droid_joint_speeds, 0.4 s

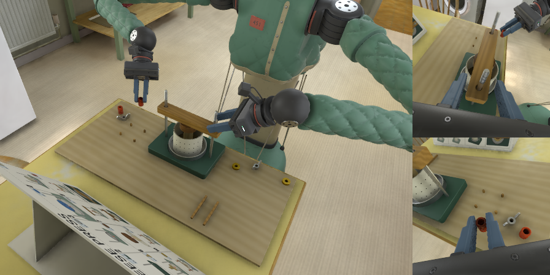R joints 64 71 -72 136 -134 48 43, 666 -220 89, 67 43 -61, 55 -84 0, 17. L joints 77 54 -73 115 -68 50 -34, 714 85 176, 7 -81 -58, -100 -9 0, 47. Torso joints 550. Base. Camera 1281 327 704, -65 -31 -69, -50 86 9

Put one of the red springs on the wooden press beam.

[0.19, -0.47, 0.08, 0.06, -0.03, 0.55, 0.29, 0.90, 0.07, 0.24, -0.17, 0.31, -0.75, -0.36, 0.99, 0.65, 0.002, 0.000, 0.000, 0.000]
